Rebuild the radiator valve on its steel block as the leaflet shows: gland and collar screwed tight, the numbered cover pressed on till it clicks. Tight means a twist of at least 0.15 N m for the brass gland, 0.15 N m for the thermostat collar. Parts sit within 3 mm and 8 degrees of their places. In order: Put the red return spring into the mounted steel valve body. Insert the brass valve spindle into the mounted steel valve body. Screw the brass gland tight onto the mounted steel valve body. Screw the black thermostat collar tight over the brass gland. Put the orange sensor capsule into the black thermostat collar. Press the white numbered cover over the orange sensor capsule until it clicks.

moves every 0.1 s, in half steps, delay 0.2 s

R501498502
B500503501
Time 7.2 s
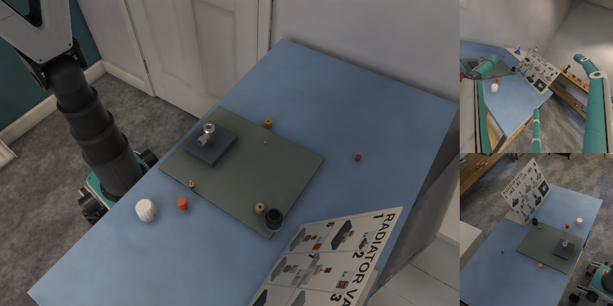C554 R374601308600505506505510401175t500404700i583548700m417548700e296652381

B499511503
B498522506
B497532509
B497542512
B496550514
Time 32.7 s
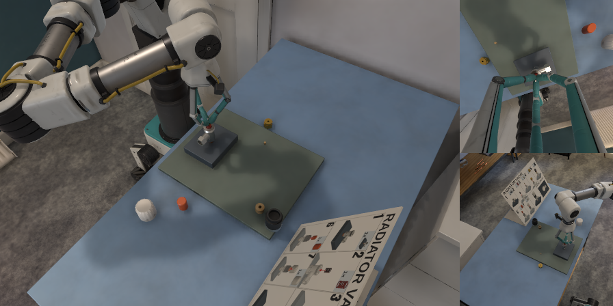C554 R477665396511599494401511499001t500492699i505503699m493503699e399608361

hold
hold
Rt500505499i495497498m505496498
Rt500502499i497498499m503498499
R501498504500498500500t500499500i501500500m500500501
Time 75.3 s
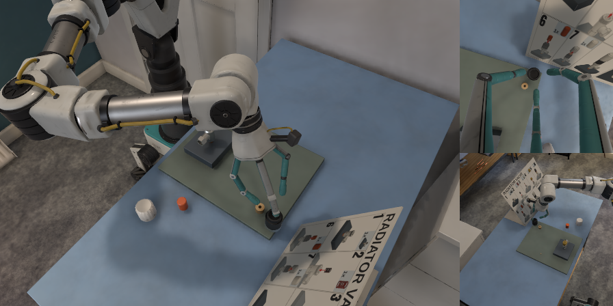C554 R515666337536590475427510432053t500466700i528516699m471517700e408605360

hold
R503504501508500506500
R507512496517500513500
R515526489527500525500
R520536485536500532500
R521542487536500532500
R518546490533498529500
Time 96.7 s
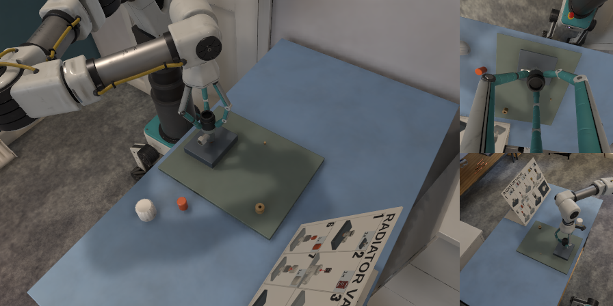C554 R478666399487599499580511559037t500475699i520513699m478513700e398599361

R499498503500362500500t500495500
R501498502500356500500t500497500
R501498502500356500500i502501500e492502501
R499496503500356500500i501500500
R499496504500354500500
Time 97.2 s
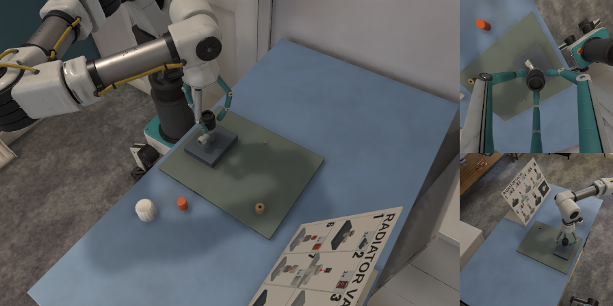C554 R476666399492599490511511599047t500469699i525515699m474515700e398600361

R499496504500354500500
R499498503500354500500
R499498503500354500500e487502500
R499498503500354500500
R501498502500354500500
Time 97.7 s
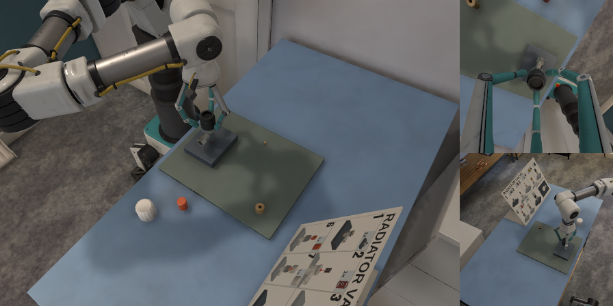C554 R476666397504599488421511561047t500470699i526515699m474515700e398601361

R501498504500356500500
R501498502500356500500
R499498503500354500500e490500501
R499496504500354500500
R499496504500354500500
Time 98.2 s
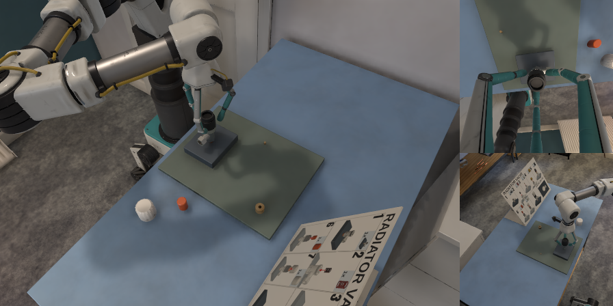C554 R477666396512599498407510465047t500470699i526515699m474515700e398601361

R499496504500354500500
R501498502500354500500
R501498502500356500500e492504501
R499498503500356500500
R499496504500356500500
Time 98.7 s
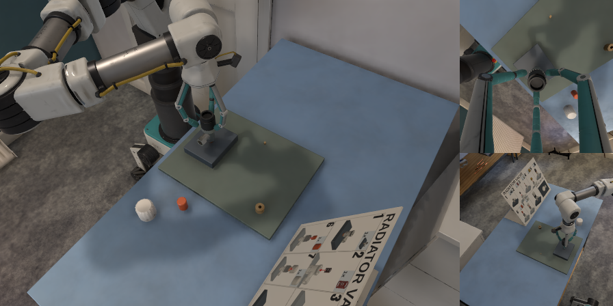C554 R479666397508599509482511402047t500470699i526515699m474515700e398602361

R499496504501354502500
R501498504501354502500e494498500
R501498502500354500500
R501498502500364500500
R499498503500382500500
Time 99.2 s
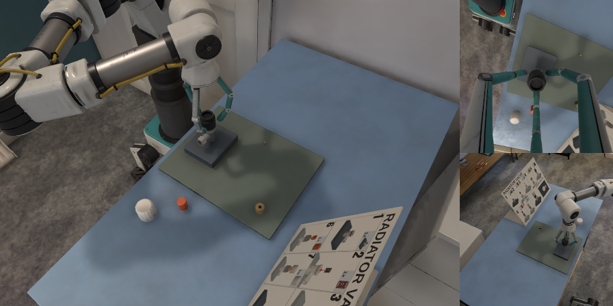C554 R479666398496599512574511433047t500470699i526515699m474515700e398602361

R499498503500414500500
R501498504500450500500
hold
hold
R499498503
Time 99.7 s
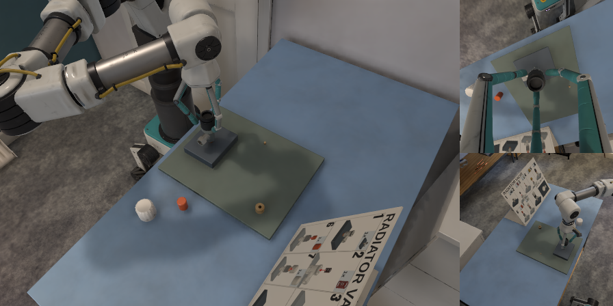C554 R479666399489599506599511501047t500470699i526515699m474515700e398602361

hold
Rt500502501i498499500m503498500
Rt500504501i496498500m505497500
R501498502t500504500
Rt500506500i496498500m505497500
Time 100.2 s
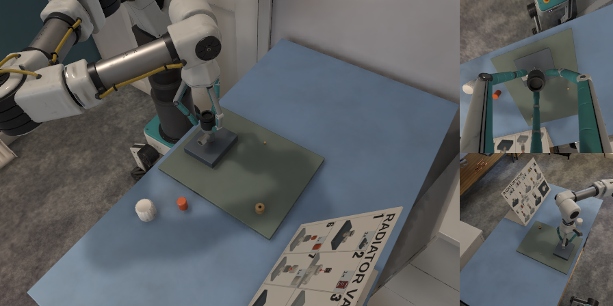C554 R479666399489599506599511505046t500470699i526515699m475515700e398602361

R501498502500502500500t500506500i496498500m501500500
R499498503500506500500t500501500i496498500
R499498504500516500500t500502499i499499500m502498499
R501498504500536500500t500512496i487492496m516490495
R501498504500562500500t500521493i477487491m525484490
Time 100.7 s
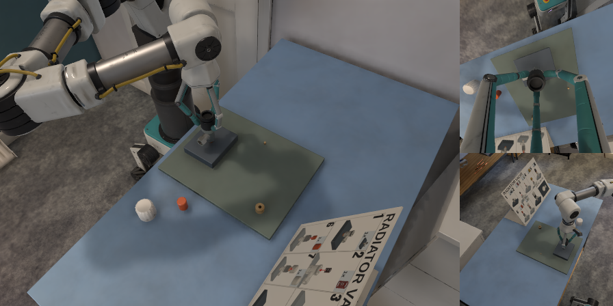C554 R479666399489599506599511504036t500476700i521512700m478513700e398602361

R501498504500592500500t500521493i476487490m526484490
R499498504498618501500i476487491e489494499
R499496504498634501500t500521494i475487491m526484490
R499496503500640500500i475486490m527483489
R501496502500642500500t500522493i474485489m527482488
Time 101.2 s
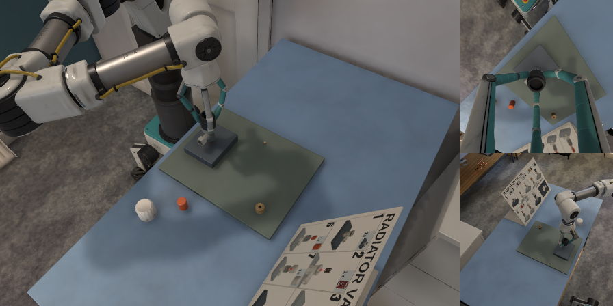C554 R479666398493599511590511458033t500477699i520511699m480512699e398603361

R499498503500644500500i473485489m528482488
R499498503500644500500t500523493i472485489m528481488e492496503
R499498503500646500500m529481488
R499496503500646500500i471484488m530480487
R499498503500646500500t500524492i470484488
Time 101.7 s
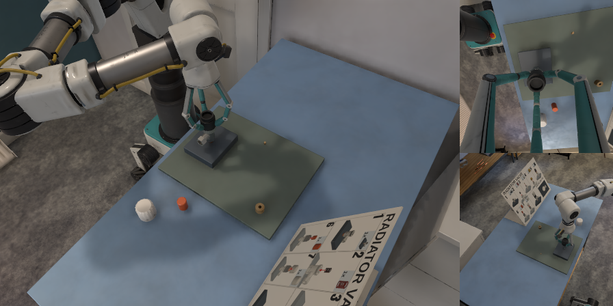C554 R479666397504599512514511402032t500478699i520511699m480512699e398602361

R499496504498644501500i470484487
R499496504498644501500e489496499
R499496504498644501500t500525492i469484487m531479486
R499496504500644500500
R499496504500644500500t500526491i467482486m533478485
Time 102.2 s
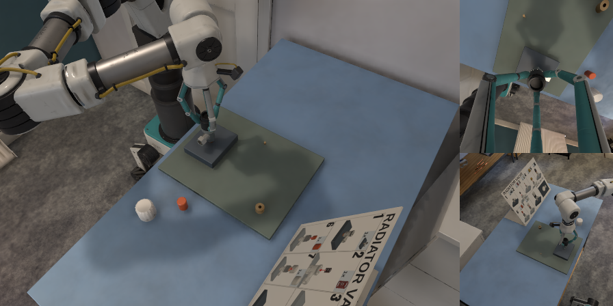C554 R478666396512599502424511436032t500478699i520511699m480512699e398601361

R499496504500644500500t500527491i466482485m534478484e490496501
R499496504500644500500
R499496504498646501500
R499498504498646501500
R499498504498644501500
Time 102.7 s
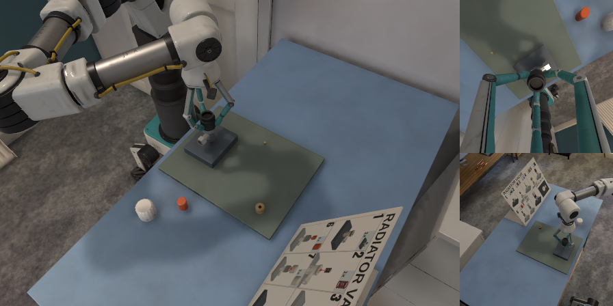C554 R477666396508599491405511531032t500478699i520511699m481512699e398600361

R499496504499644498500e488496502
R499496504499644498500
R499496504500646500500
R501498504500646500500
R501498504500644500500e492496501
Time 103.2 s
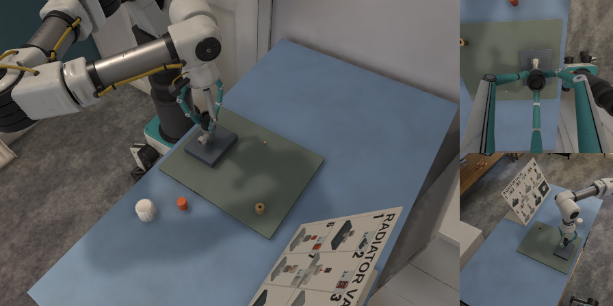C554 R476666398496599488476511596032t500478699i519511699m481512699e398600362

R501496504500640500500
R501496504500622500500
R501496502500598500500
R501496502500562500500
hold
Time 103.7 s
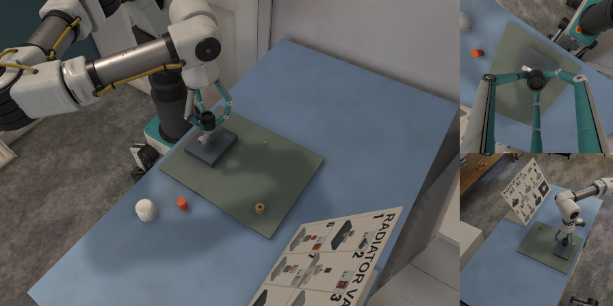C554 R477666399488599496567511573032t500477699i519511699m480512699e398599362

hold
hold
hold
hold
R501496504500498500500t500514496i482491494m517488494
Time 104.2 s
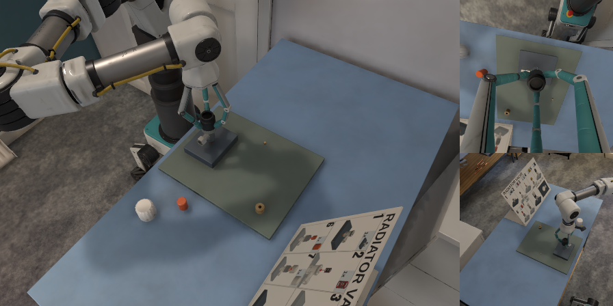C554 R478666399487599500584511553032t500478699i519511699m481512699e398599362

R501496504500494500500t500499500i500500501m500500501
R501496504500476500500i501500500m499500500
R501498504498452501500t500499500i501501500m499501500
R499498503498418501500t500499499i501501499m499501499
R499498503500390500500t500498500i502501500m498502500e490500501
R499498503500372500500t500495500i505502500m496503500
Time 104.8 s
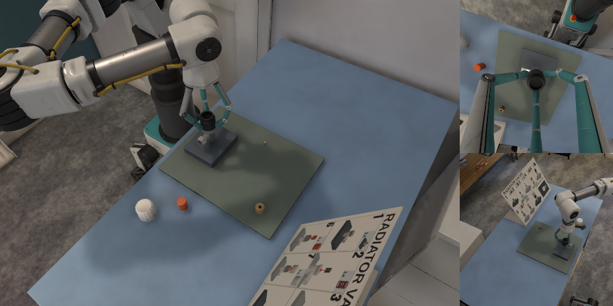C554 R478666399487599498574511566037t500474699i521513699m478512700e398600361

R499498503500364500500
R499498503500362500500
R499498503500362500500m499500500
R499498503500362500500e492502501
R499498504500360500500t500500501
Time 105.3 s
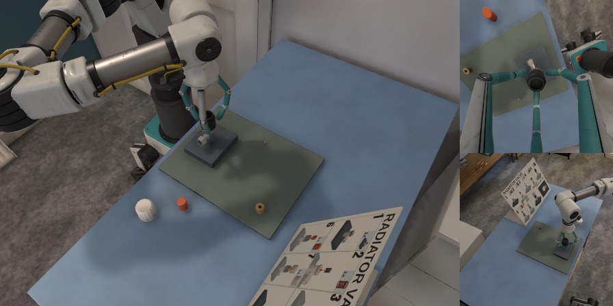C554 R476666398494599489495511599048t500469699i526515699m474515700e398600361

R501498504500360500500
R501496504500360500500
R501496502500360500500e492500501
R499498503500360500500
R499498503500360500500
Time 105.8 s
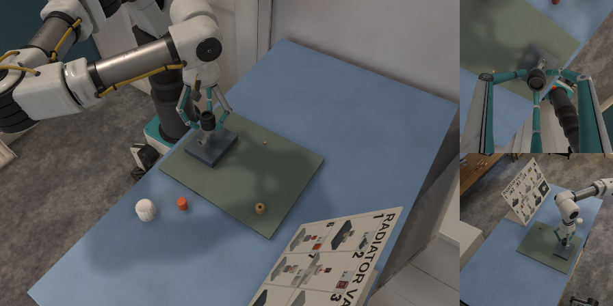C554 R476666397506599489415511551048t500469700i526515699m474515700e398601361

R499498503500364500500
R499498503500378500500
R499498504500400500500
R499496504500434500500
hold
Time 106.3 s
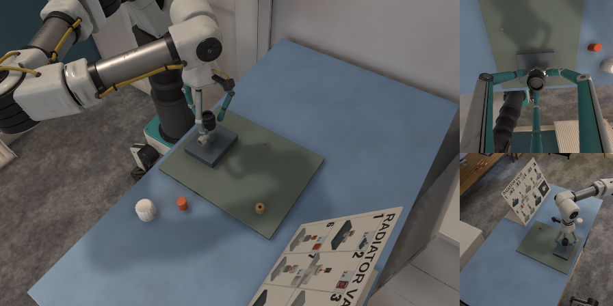C554 R477666396512599498408511462048t500469700i526515699m474515700e398601361

hold
hold
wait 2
Rt500506500i496498500m505497500
hold
R499498503t500506500i496498500
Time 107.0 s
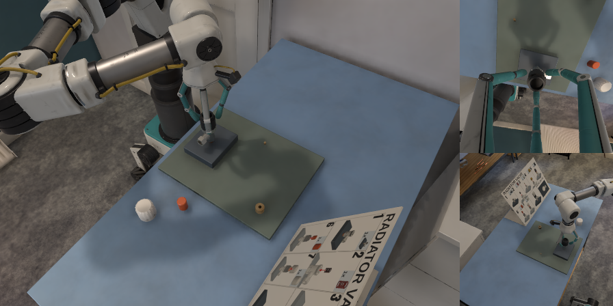C554 R478666396512599501418511443048t500469700i526515699m474515700e398602361

R499498503499502498500t500506500i496498500m505497500
R499498503499508498500t500502500i496498500
R499498503500516500500t500502499i499500500m501499499
R499498503500534500500t500512496i487493496m513492495e490496501
R501498502500556500500t500523492i475486490m526485489
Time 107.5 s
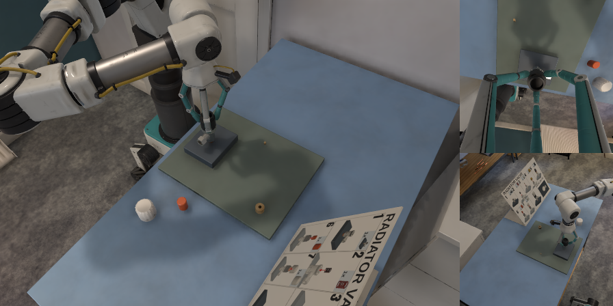C554 R478666396513599501418511444036t500476700i522513700m479512700e398602361

R501498502500584500500t500530489i465481485m534480485
R499498503500608500500i466481485m534479485
R499498503500622500500t500525491i470483487m530481487
R499498503498628501500t500528490i467481485m533479485e492492501
R499498503498630501500t500525491i470483487m530481487
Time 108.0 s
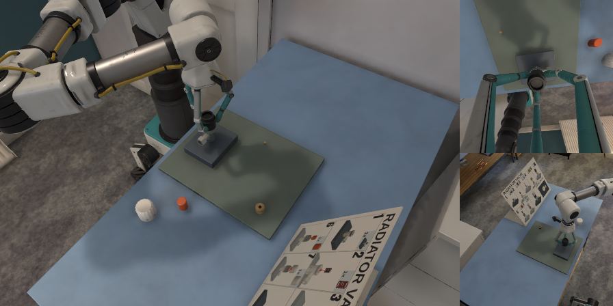C554 R477666396512599496402511484032t500478699i520512699m481512699e398601361

R499498503500628500500t500528490i467481485m533479485
R499498503500618500500
R499498503500604500500t500524492i470483488m529481487
R499498503500582500500t500526491i468482487m532480486
R499498503500564500500t500528490i466482485m533478485
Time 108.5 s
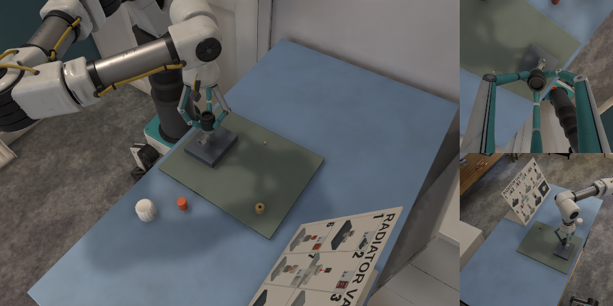C554 R476666397504599488426511566032t500478699i520512699m481512699e398600362

R497496503500554500500i465483485m531477485
R497496503498548501500i464484485m530476485
R497496503498538501500
R497496503500528500500i463486485m529474485
R497496503500522500500
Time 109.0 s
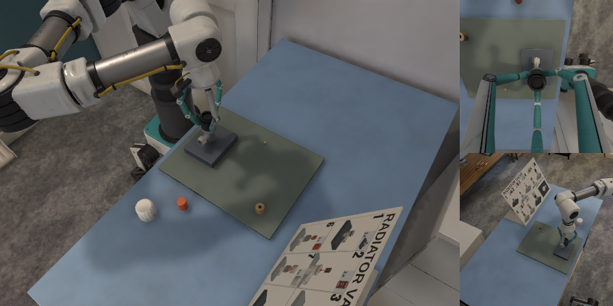C554 R477666398498599488464511593032t500478699i522510699m483514699e398601361

R499498503500498500500
Ri462488485m528472485
hold
hold
Ri461488485m527472485
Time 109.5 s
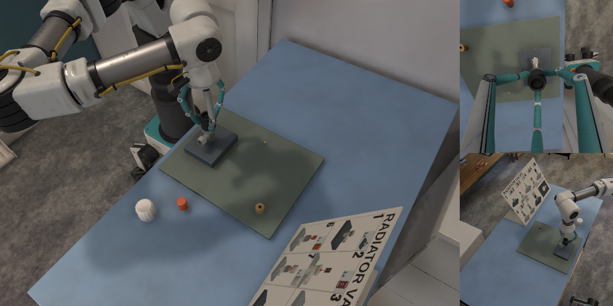C554 R477666398497599488472511595032t500478699i522510699m483514699e398601361

Rt500523492i468487488m524476488
Rt500510497i486496496m510489496
R499496503500498500500t500499500i501500500m500501500
Rt500499500i501501500m499501500
R499496503500496500500t500499500i501501500m499501500
R499494504498494501500t500499500i501501500m499500500
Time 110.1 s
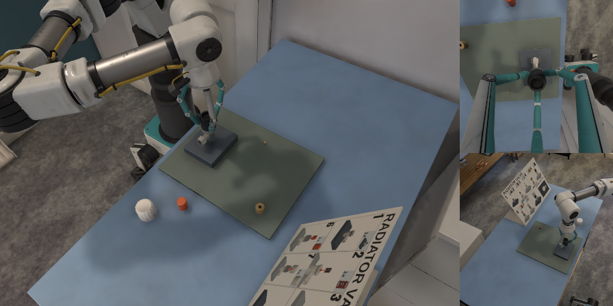C554 R477666398497599488470511595036t500476699i524511699m482515699e398601361

R499490504498494501500t500496500i503502500m496501500
R499474504t500492500i504504500m492502500
R499456503
R492440490497492497500m496501500
R485430473491482492500i500501500m499500500
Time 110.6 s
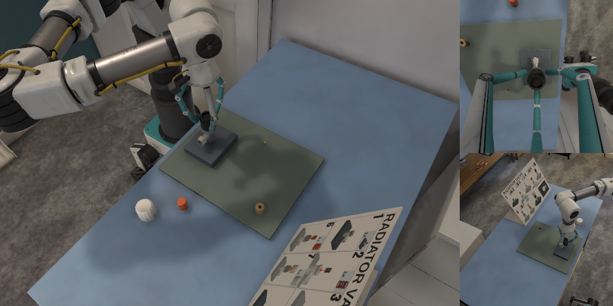C554 R476664398497599487467511594048t500469699i527514699m475516699e398600361

R466434442477462489500m499499500
R449448409465442482500i500501500
R439474385458422489500
R435502374460410501500
R438538375465404514500
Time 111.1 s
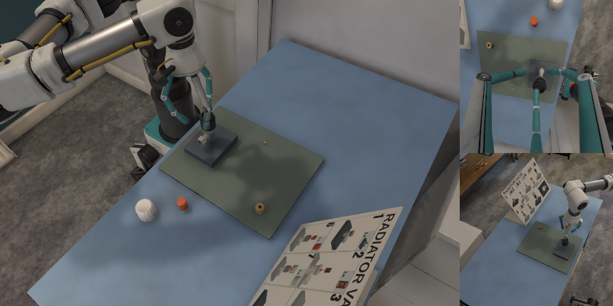C554 R472653386509596475448526582052t500467699i528516699m472516699e389598363

R444568382470404523500
R452588400474414523500
R460598423477428520500
R472586448484448514500
R482566470488466508500
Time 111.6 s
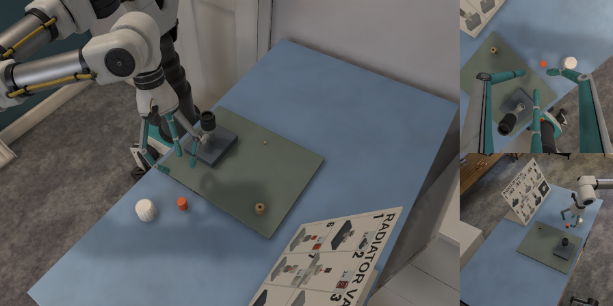C554 R461663359520591465409531528052t500467699i528516699m472516699e367602371

R491540484492480503500
R496520495
R497508499
hold
hold
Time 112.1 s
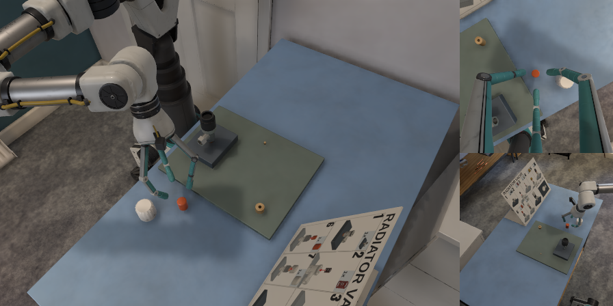C554 R458674352524590463404528507052t500467699i528516699m472516699e360604375

hold
hold
R505518496t500503500i497498500m504498500
R511538490t500504500i496498500
R511556488i496498500m504498500
R510562491t500504500i497498500m502499500
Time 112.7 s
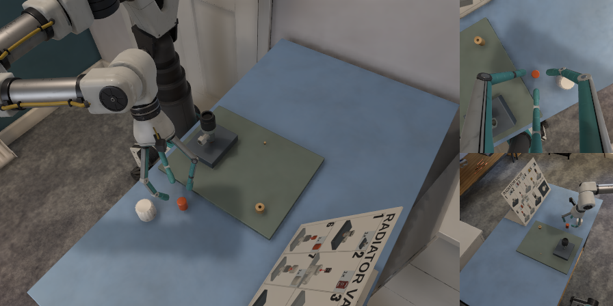C554 R459676352524590463404528507048t500469699i526515699m474515699e360604375

R504556494t500506499i493496498m508495498
R501544497t500500501i499500500m501499500
R501528502t500504499i495497499m505497499
R499514503498498501500t500499501i503502502m497502502
R499504504m497502501
